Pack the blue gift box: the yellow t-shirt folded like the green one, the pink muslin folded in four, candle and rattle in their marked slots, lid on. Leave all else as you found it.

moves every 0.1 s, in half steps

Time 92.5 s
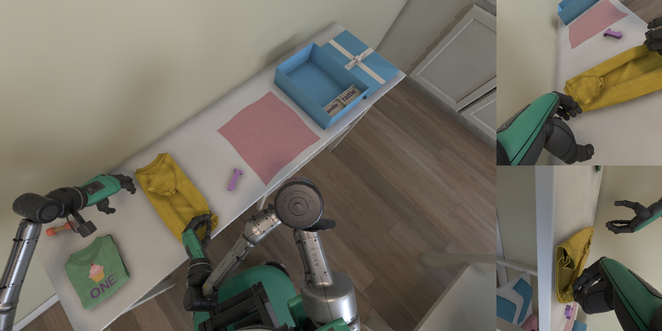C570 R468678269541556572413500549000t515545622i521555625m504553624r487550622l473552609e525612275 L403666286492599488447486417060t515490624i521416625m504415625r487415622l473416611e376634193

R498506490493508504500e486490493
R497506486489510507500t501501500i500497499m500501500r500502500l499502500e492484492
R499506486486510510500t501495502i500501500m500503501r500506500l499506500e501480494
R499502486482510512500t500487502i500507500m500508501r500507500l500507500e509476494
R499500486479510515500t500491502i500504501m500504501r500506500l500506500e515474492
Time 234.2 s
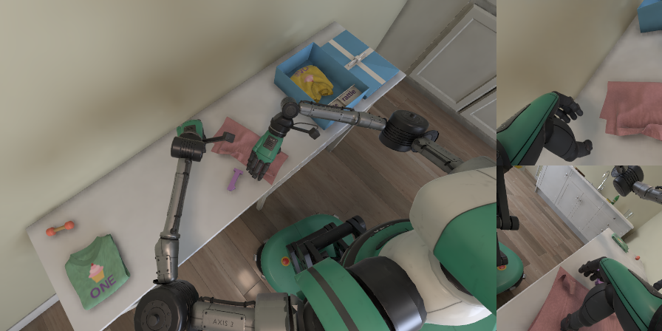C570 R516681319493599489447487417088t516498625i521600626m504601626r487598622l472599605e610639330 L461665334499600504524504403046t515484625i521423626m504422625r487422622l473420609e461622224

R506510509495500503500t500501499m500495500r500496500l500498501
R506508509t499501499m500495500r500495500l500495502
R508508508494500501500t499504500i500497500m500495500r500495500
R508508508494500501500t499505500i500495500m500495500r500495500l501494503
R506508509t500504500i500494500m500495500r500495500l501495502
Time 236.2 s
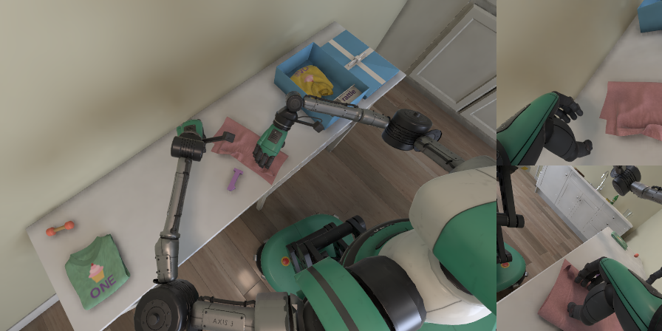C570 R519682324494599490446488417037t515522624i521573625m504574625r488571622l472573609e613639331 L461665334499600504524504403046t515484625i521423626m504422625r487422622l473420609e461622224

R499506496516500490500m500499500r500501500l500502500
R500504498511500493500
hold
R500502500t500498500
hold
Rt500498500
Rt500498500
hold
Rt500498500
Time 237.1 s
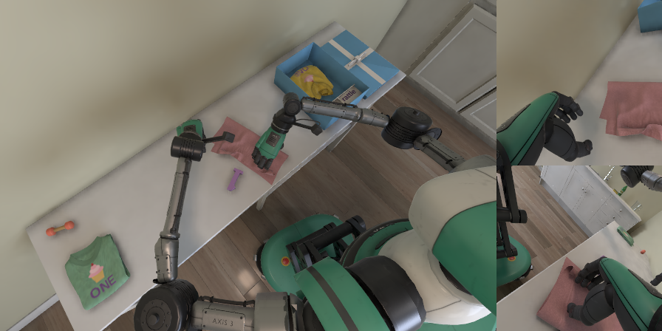C570 R519682324498600496446496416038t515520624i521573625m504573625r488573622l472576609e612638332 L461665334499600504524504403046t515484625i521423626m504422625r487422622l473420609e461622224

R502504500501498498500
hold
R500504500
R500504500
hold
Rt500495501i500503500m500503500r500503500l500502500
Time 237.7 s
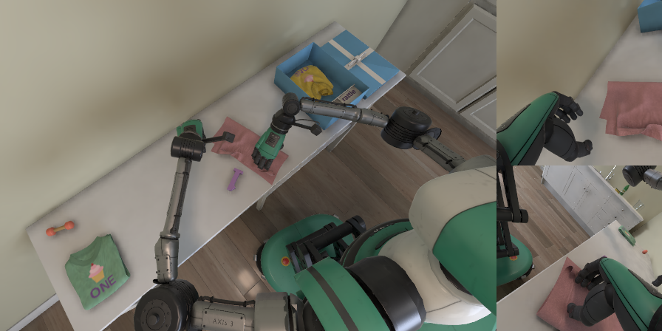C570 R519683324499600497446497416038t515520624i521573625m504573625r488573622l472576609e611637332 L461665334499600504524504403046t515484625i521423626m504422625r487422622l473420609e461622224

R500506498500500500500
R499506496t500492501i500504500m500504500r500504500l500504500
R497506495t500492500i500503500m500503500r500503500
R497504497500500500500t500492500r500503500l500503500
R497504497t501491500i500503500m500503500r500504500l500503500
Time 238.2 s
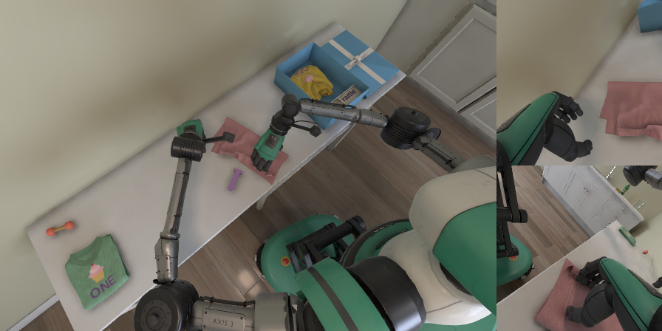C570 R518683323499600498447498416048t515515624i521578625m504578625r488578622l472580609e610637331 L461665334499600504524504403046t515484625i521423626m504422625r487422622l473420609e461622224

R499504496t500492500i500503500m500504500l500503500
R499504494500500500500t500490500i500505500m500506500r500504500l500503500
R499506496t500492499i500505500m500505500l500503500
R497504497t501492499i500507500m500507500r500504500l500504500
R497504497t501492499i500508500m500508500r500505500l500505500
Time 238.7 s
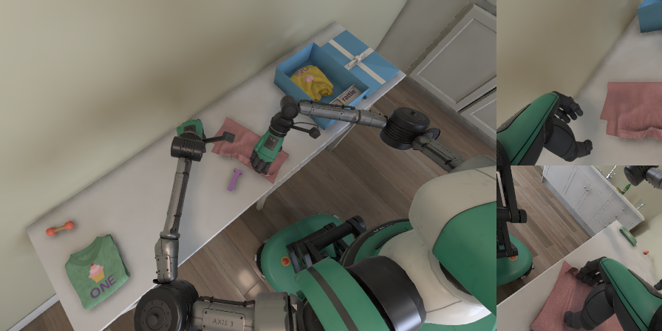C570 R518683322499600498447498416063t515506624i521583625m504584625r487584622l472586609e610637331 L461665334499600504524504403046t515484625i521423626m504422625r487422622l473420609e461622224

R497504495t501492500i500509500m500508500l501502500
R497504495502500500500t500493500i501509499m500509500r500505500l500504499
R497504495i501507499
R497504495t500494500i501508499m500508500r500505500l500505498
R497504495
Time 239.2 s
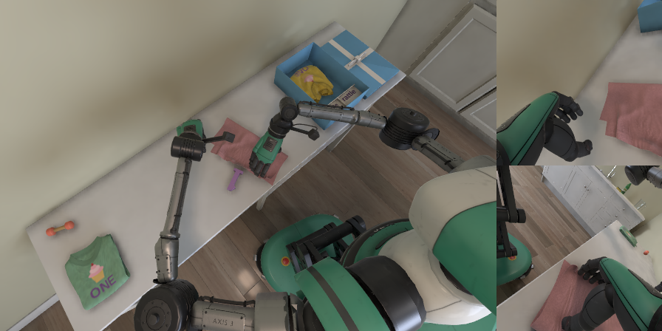C570 R517683320499600499446498416080t515498624i522595625m504592625r487591622l472592608e609638331 L461665334499600504524504403046t515484625i521423626m504422625r487422622l473420609e461622224

R497506495t500494499i500504500m500509500r500504500l500504499
R497506495i499499501m500509500r500503500
R496504493501500498500t500493499i499499501m500512500r500505500l500504499
R496504493
R496506493t500493499i500501500m500512500r500504500l500503499
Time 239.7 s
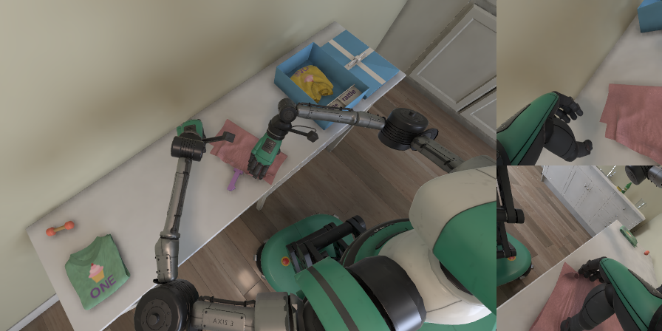C570 R516683319499600499446499416090t515494624i521598625m504599625r487598622l473597606e609637331 L461665334499600503524504403046t515484625i521423626m504422625r487422622l473420609e461622224

R499506494t500494499i500502500m500510499r500503500
R499504494t500498500i500504500m499509499r500504500l500504498
R497504495t500502501i500503500
R497504495501500498500t500501500i501503499m499506500r500504500l500503498
R497504495t500501500m500503500
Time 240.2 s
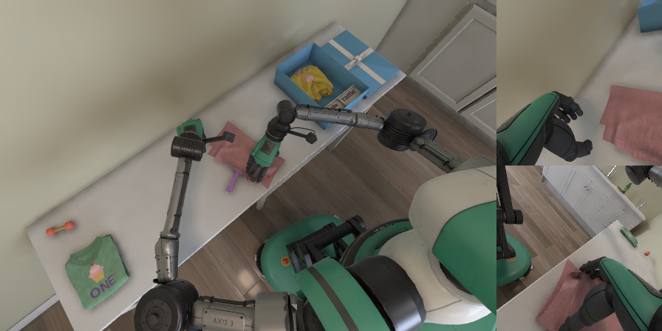C570 R515683318499600499446499416096t515489623i521605624m504610624r487603622l472601604e608638330 L461665334499600503524504403046t515484625i521423626m504422625r487422622l473420609e461622224

Rm500501501
R500506498m500499501
Ri500498500m500498501
Ri500497501m500497501
Ri500495501m500496501
R500500500500500500500t500502501i499493503m500493502r500498500l499502499
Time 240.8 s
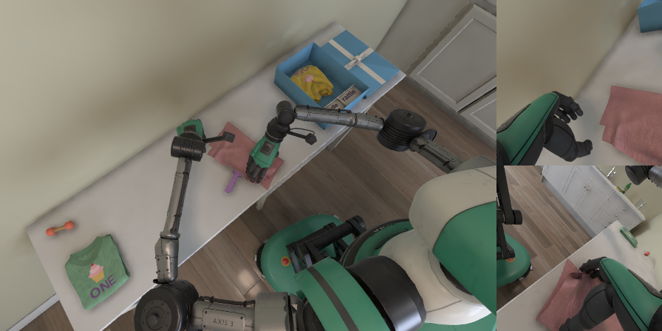C570 R515683317499600499446498416096t515489623i521603624m504609625r487605622l473600605e608638330 L461665334499600504524504403046t515484625i521423626m504422625r487422622l473420609e461622224

R500496500t500501500i499493502m500493501r500500499l499503498
R498492499503500497500t500502501i499491503m500492501r500499500l499502499
R497484497503502497500
R497474497501508498500t500502501i500497501m500499500r500499500l499500500
R501472498500516500500t500503501i500505499m500501500r500495500l500499501
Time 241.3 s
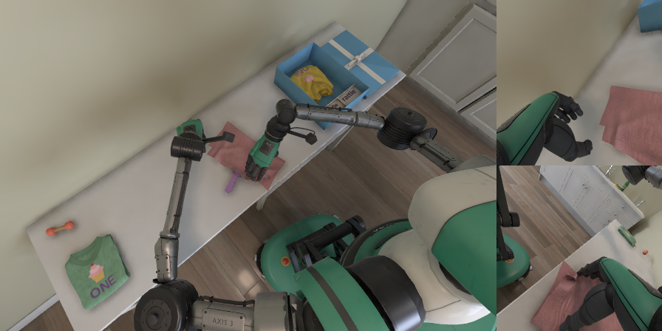C570 R514679317500600500443500418091t515492624i520594628m504601626r487603622l472599605e607637331 L460665334499600503524504403046t515484625i521423626m504422625r487422622l473420609e461622224

R504474499500524502500t500507502i500505499m500500499r500494500l500498501
R506478501499530502500t500502500i501506498m500498499r500498500l500499500
R506478501499532502500t500502500i500502499m500496500r500498500
R506480501499532502500i500499499m500495500r500497500l500499501
R506480501500532502500t500501499i500497499m500495500r500496500l500498501
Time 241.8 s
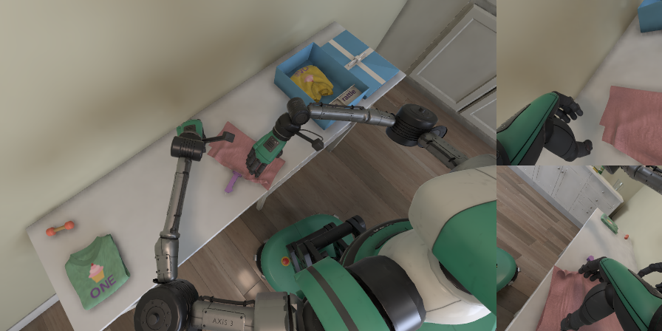C570 R516674317498600499424498435086t515497625i521598626m504597625r487596622l472597606e615636333 L461665334499600504524504403046t515484625i521423626m504422625r487422622l473420609e461622224

R509482502500532500500t500501499i500497500m500495500r500496500l500497502
R509486502500532500500t500502499i500496500m500496500r500496500l500497501e529490509
R507490502500532500500t500504500i500495500m500496500r500496500l500497501
R507492502500532502500t500505500m500496500r500496500l500497501
R507494502500532502500t500505500i500496500m500496500r500496500l500497501
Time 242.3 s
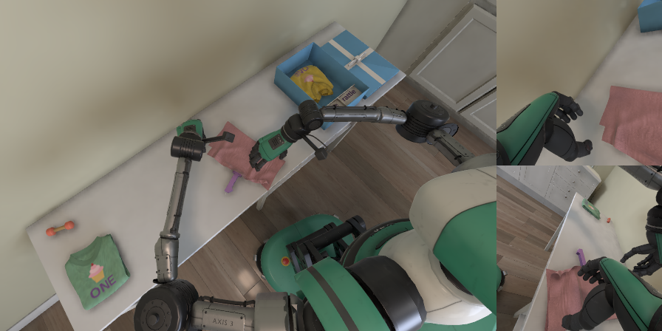C570 R518671317498600500409498459074t515502624i521591625m504590625r487590622l472592608e622635335 L461665334499600503524504403046t515484625i521423626m504422625r487422622l473420609e461622224

R509496504500532500500t500505500i500495500m500496500r500496500l500497501
R509494504500532500500t500505500i500495500m500496500r500496500l500496501
R509494502500532500500t500501500i501500500m500499500r500496500l500496501
R507494502500532500500t500506500i500498500m500498500r500496500l500496500
R507494502500532500500t500503500i500497500m500497500l500497500
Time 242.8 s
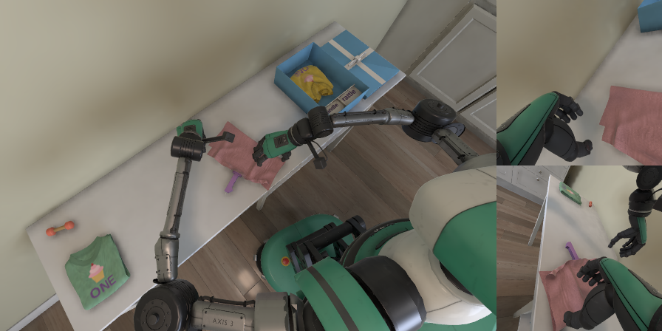C570 R520670318498600500401498486063t515508624i521587625m504586625r488584622l472585609e627635336 L461665334499600503524504403046t515484625i521423626m504422625r487422622l473420609e461622224

R507492502500532500500t500504500i500495500m500495500r500497500l500497500
R509492502502532500500t500504500i500495500m500495500r500496500l500497500
R507494502502526500500t500504500i500495500m500496500r500497500
R505496503500520500500t500502500i500499500m500499500
R502498501500512500500t499500500i500499500m500499500
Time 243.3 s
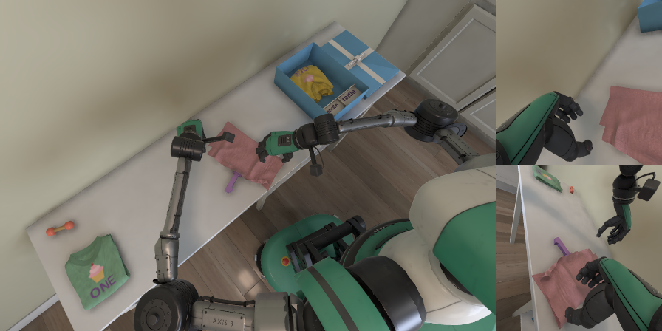C570 R521668319498600501400498509053t515513624i521581625m504580625r488580622l472582609e628635336 L461665334499600503524504403046t515484625i521423626m504422625r487422622l473420609e461622224

Rt500502500i500499500e501494504
Rt500507500i500496500m500498500
Rt500501500i500499500m500499500
hold
R498500500500502500500t500496500i500503500m500502500r500501500l500501500 L501498498m500501500r500501500l500501500
R491500504500506500500i500502500 L500498492500506500500t500499500i500501500
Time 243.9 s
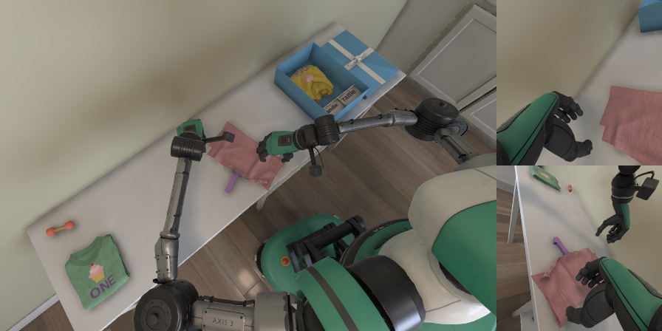C570 R521668319498600501401498510050t515514624i521579625m504579625r488580622l472582609e628634336 L461665334499600504524504403046t515484625i521423626m504422625r487422622l473420609e461622224

R482502509500512500500t500497500i500503500m500504500r500503500l500503500 L499498486500512500500m500500501r500502500l500502500
R473504515500518500500t500497500i500503500r500504500l500503500 L497498478500518500500t500494499i500503500m500501500
R465506517500522500500t500497500i500503500m500503500 L498498474498522500500t500498500m500503500r500502500l500502500
R463506519500524500500t500496500i500504500m500504500r500504500l500504500 L497498472498524500500t500496499i500503499m500502499
R463504519500524500500l500503500 L497498472498526500500t500501500i500501500m500501500
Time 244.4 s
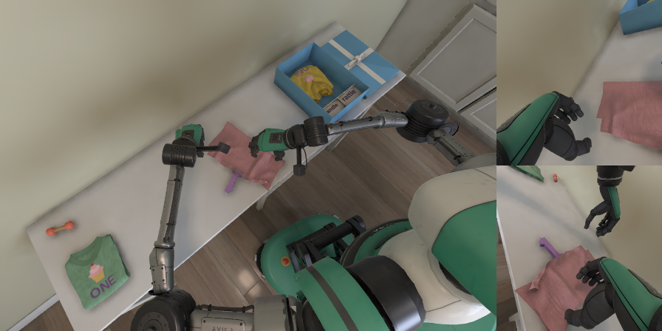C570 R514670323498600501403498525059t515510624i521584625m504584625r487585622l472587609e621635335 L460665329499600503509503400040t515480624i521426625m504425625r487424622l473422609e461621219

R463504519500524500500t500495500i500505500m500505500r500505500l500504499 L497498472498526500500t500499500i500501500m500501500r500502500l500502500
R463504517500524500500i500503500m500503500r500503500l500502500 L497498472498524500500t500495500i500503500m500502500r500503500l500503500
R463506517500524500500t500494500i500505500m500505500r500505500l500505499 L497498472500524500500t500499500i500501500m500503500
R463506519500524500500t500496500i500503500m500503500r500503500l500503499 L495498470500524500500t500497500i500502500m500501500r500502500l500502500
R465510519500524500500t500495500i500505500m500505500r500505500l500504499 L495498472498524500500t500501500i500500501
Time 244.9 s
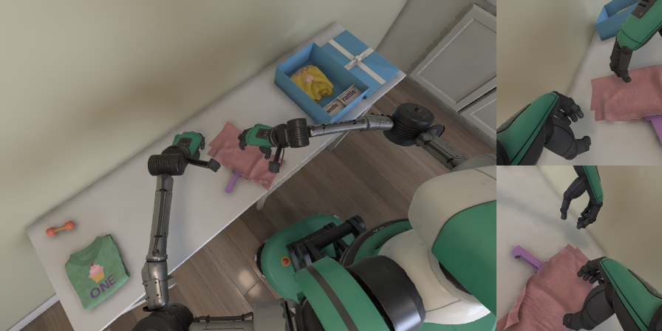C570 R505671328499600501411499545073t515503625i521591626m504591625r487591622l472592608e610635333 L459664321499600502487502401035t515477624i521428625m504427625r487427622l473425609e461619214

R469514518500522500500 L497498472498524500500t500499500i500501500m500501500r500502500l500502500
R475524514500522500500t500496500i500504500m500504500r500504500l500504498 L499498471498524499500t500495499i500503499m500502499
R479530513500520500500t500497500i500503500m500503500r500503500l500503499 L498498474498524499500t500499500i500502499m500503500r500502500l500502500
R484534510502516501500 L497498478498520500500t500499500i500502500m500501500r500501500
R487534507502510501500t500499500i500501500e487506491 L498498482500516500500t500503501i500498501m500499501
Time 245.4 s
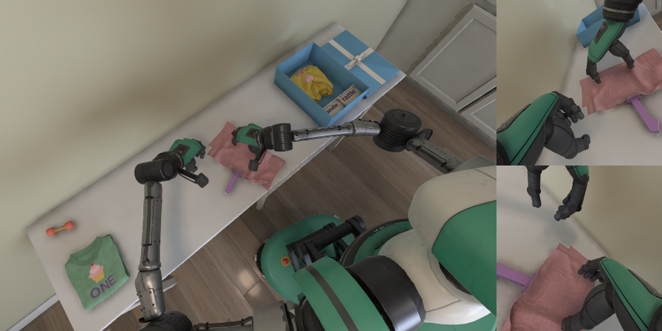C570 R498677331499600500420499560084t515497625i521596626m504596625r487597622l472598606e603637329 L459664315500600501467501406030t515475624i521431625m504429625r488430622l473428609e461618211

R495530503500506500500m500501500 L501498487500512500500t500499500i500499500m500501500
R498518500 L500500492t500492499i500503500m500503500
L501500496498502500500t499500500i500501500m500502500
R502502500 Lt500502500
hold
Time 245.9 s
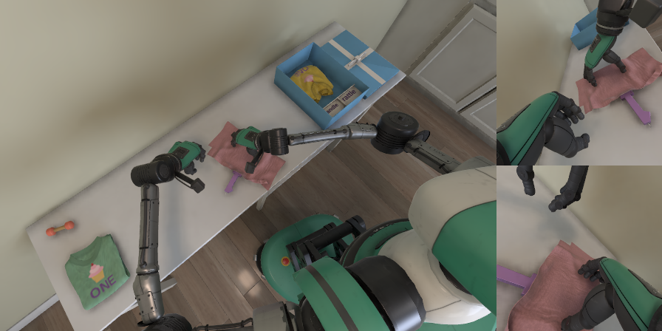C570 R497682332499600500422499562085t515497624i521597626m504597625r487597622l472598606e602637328 L459664313499600500462500407028t515474624i521431625m504431625r488430622l473428609e461617210

hold
R500500500
hold
R500502500
R500504500
R500504500
R500504500 L500500500
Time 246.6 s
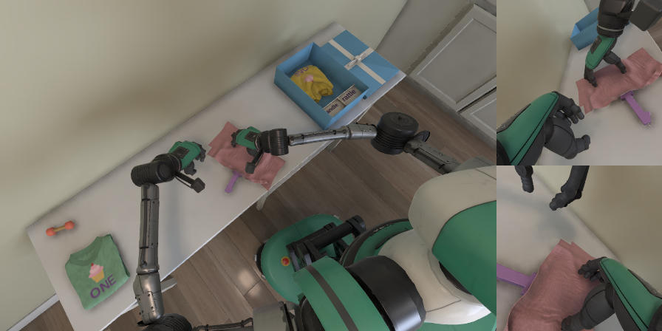C570 R497683332499600500422499562085t515497624i521597626m504597625r487597622l472598606e602638328 L459664313500600500462500407029t515475624i521431625m504431625r488430622l473428609e461617210

hold
R502504501
R505504503
R508506508500502500500
R512504514500506500500
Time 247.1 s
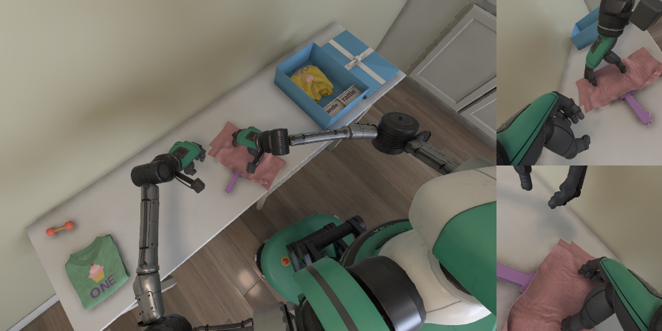C570 R498683333499600501422499563085t515497624i521597626m504597625r487597622l472598606e603638328 L459664313500600500462500407029t515475624i521431625m504431625r488430622l473428609e461617210

R515504521500508500500
R519504526500508500500
R524504529500508500500
R526504531500510500500
R529504534500512498500
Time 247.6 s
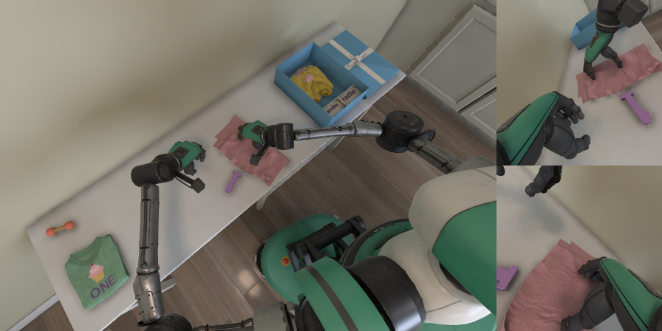C570 R503683339499600501427499569086t515496624i521597626m504597625r487597622l472598606e607639329 L459664313500600500462500407029t515475624i521431625m504431625r488430622l473428609e461617210

R529504536500512498500m500499500
R530504538500512500500
R530504538500512500500
R530504538500512500500
R532504538500512500500
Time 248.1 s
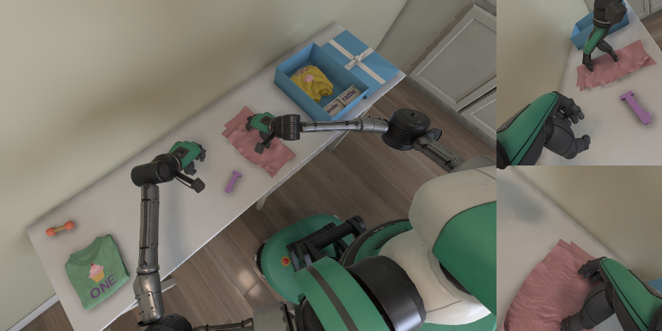C570 R510683348499600501435499576085t515496624i521597626m504597625r487597622l472598606e612639331 L459664313500600500462500407029t515475624i521431625m504431625r488430622l473428609e461617210

R529504536500512500500t499501500
R529504536502512500500
R526504533501510498500m500500501
R524504531500510498500
R521504526500508500500t499502500
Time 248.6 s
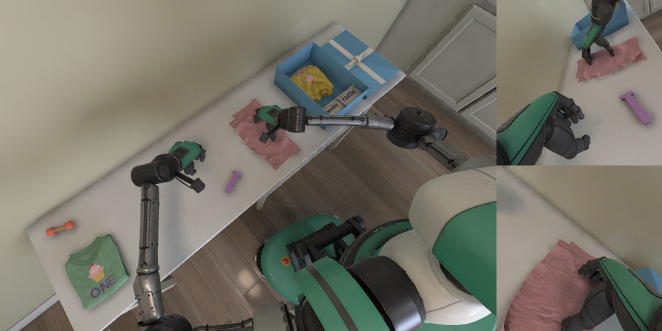C570 R516683356499600501442499581085t515497624i521597626m504597626r487597622l472598606e616639333 L459664313500600500462500407029t515475624i521431625m504431625r488430622l473428609e461617210

R518504522500508500500
R514504517500506500500
R509504512m499500500
R506504507
hold
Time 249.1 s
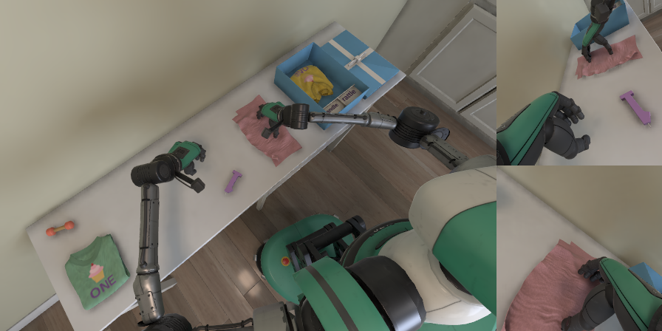C570 R518683359499600501444498583085t515497624i521597626m504597626r487597622l472598606e618639333 L459664313500600500462500407029t515475624i521431625m504431625r488430622l473428609e461617210

hold
L511500503502500500500
L522502505503502497500t500501500r500501500l500501500
L537504508505502497500t500496500i500502500m500501500
Rt500500501 L543504508507502496500t500499500i500501500
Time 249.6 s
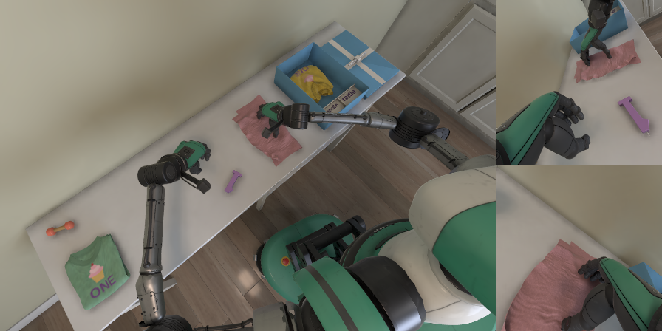C570 R518683359499600501444498583085t515497624i521597626m504597625r487597622l472598606e618639333 L463664314501600502462502408029t515475624i521431625m504431625r488431622l473429609e461618209

L550504511509502496500t500497500i500502500
L550506511509502496500t500501500i500501500r500501500l500501500
Rr500499500l500499500 L550506511509502496500i501500500
Rt500504501i500497501m500499500r500495500l500496502 L548506511509500496500i500501500
Rt500510501i500495501m500497500 L548506511509500496500i499500500
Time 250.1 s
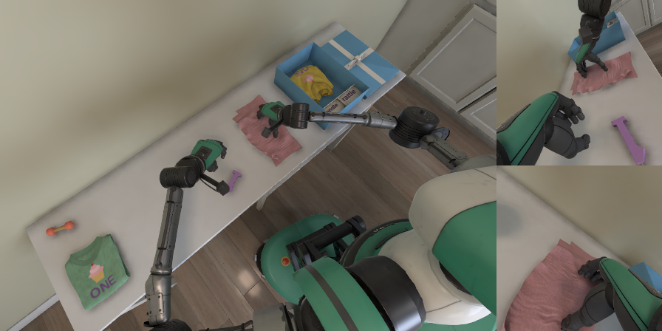C570 R518683359499600501444499583083t515498625i521595626m504597626r487594622l472595607e618639333 L476666317505599511461512409027t515474624i521433625m504432625r488432622l473430609e462618208

Rt500513501i500494501 L550504511509502496500t500499500i499500500m500501500r500501500l500501500
L550504511509502496500t500497500i500502500
Rm500498500r500499500l500499500 L550506511509502496500t500499500i501500500m500501500
Rt501503500 L548506511507502496500t500498500i500502500m500501500
Rt501500500i500501499r500498500l500499500 L548506511507502496500t500501500i500501500m499500500r500501500l500501500
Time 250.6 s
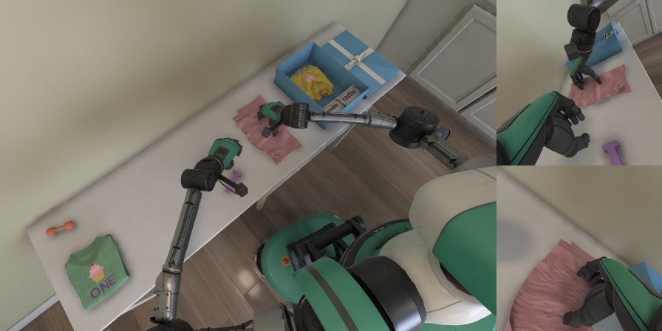C570 R518683359499600501444499583072t515505626i521590627m504593626r487591622l472592608e618639333 L489667320508598518460520411023t515472624i521434625m504433625r488433622l473430609e462619208

Rt500498499i500502499m500501500 L548506511509502496500t500497500i500502500m500501500
Rt500497499l500499501 L548508511509502496500t500501500i500499500m501500500e499504506
Rm501500500r500498500l500498501 L548508513507502496500t500500501i500499500m500501500e498506511
Rm500499500r500498500 L549508515507502496500t500501500i500500499l500501500e500512516
Rr500498500 L549510515507500496500i500501500e500514516
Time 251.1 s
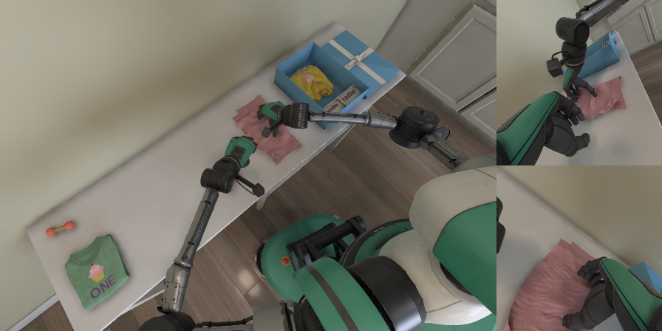C570 R518683359499600501444499583076t515502625i521592626m504593625r487589622l472590609e618639333 L501669323511596525459527413023t515472624i521435625m504434625r488433621l473432609e462622211

Rl500499500 L546512513507500496500t500499500i500499500r500501500
L546510513507500496500t500495499i500502500m500501500
Rt500499500 L546512513505502497500t500499500i500501500l500501500
L549510515507502496500t500497500i500502500
L547512515507500496500t500502500i500499500r500501500
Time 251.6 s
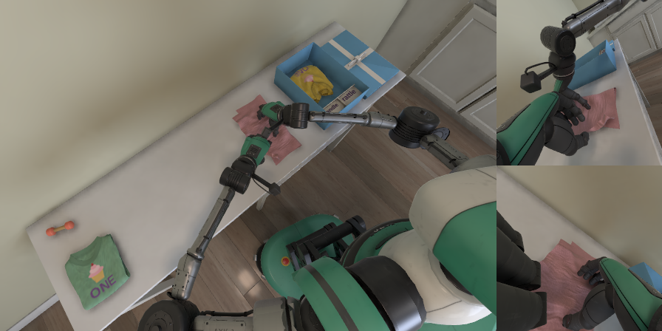C570 R518683359499600501444499583076t515502625i521592626m504593625r487588622l472589609e618639333 L512672327514595529459533415019t515470624i521436625m504435625r488434621l473433609e462626216

L546512513507500496500t500501500i500499500
L547512515505500497500
L545514518504502499500
L542516519504500499500i500501500
L531516517502500500500
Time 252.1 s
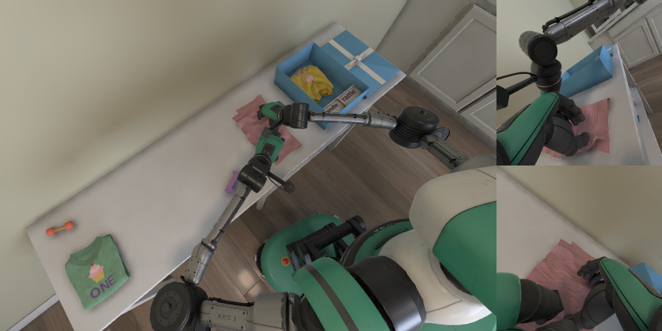C570 R518683359499600501444499583076t515502625i521592626m504593625r487588622l472589609e618639333 L524676332516593534460538416020t515470624i521436625m504435625r488435621l473433609e464634222

L522512513
hold
L504502501
hold
hold
L500502502504500499500
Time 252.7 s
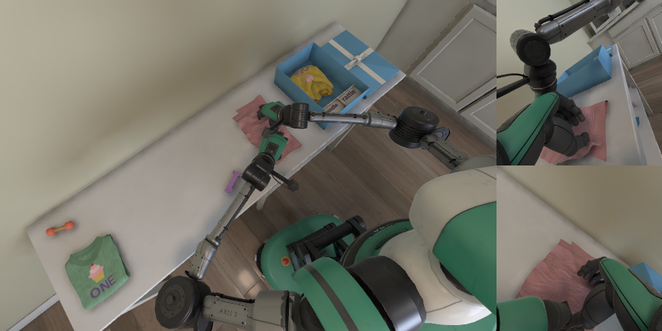C570 R518683359499600501444499583076t515502625i521592626m504593625r487588622l472589609e618639333 L526677333517593534460538417020t515470624i521436625m504435625r488435621l473433609e465637225

L501502504507500496500
L504504507511500495500
L504506507513500495500
L503512505511500495500
L500514502507500496500
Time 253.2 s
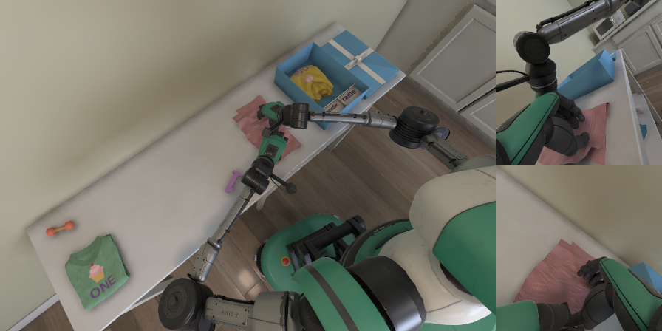C570 R518683359499600501444499583076t515502625i521592626m504593625r487588622l472589609e618639333 L527679335520588542461547420020t515470624i521436625m504435625r488435621l473433609e466639223

L497512495505500497500
L493508487
L492504483
L491502482
L489502482
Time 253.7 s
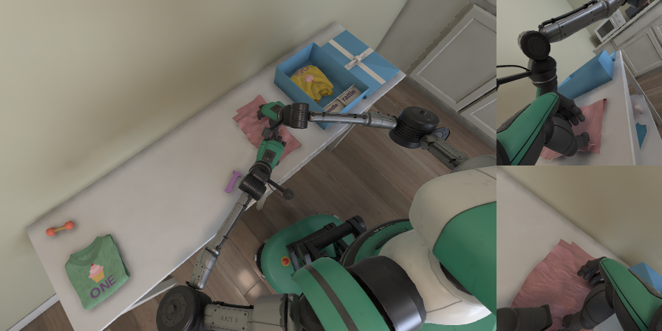C570 R518683359499600501444499583076t515502625i521592626m504593625r487588622l472589609e618639333 L525681331521587544462549421020t515470624i521436625m504435625r488435621l473433609e466638219

L489500480498500500500
L489502480
L489502482
L489502482498500500500
L489500482
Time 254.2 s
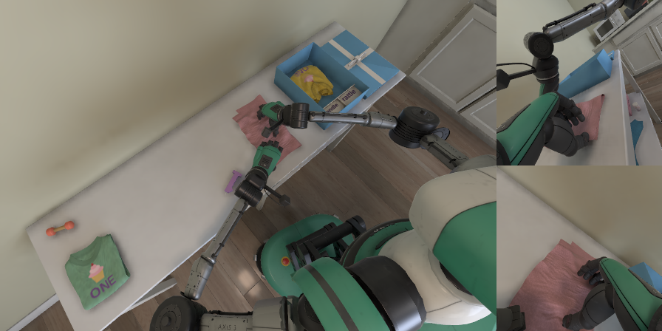C570 R518683359499600501444499583076t515502625i521592626m504593625r487588622l472589609e618639333 L523681326521588543462547421020t515470624i521436625m504435625r488435621l473433609e465635215

L489500482499500502500
L489502482
L489502480496500501500
L487500481
L488498482
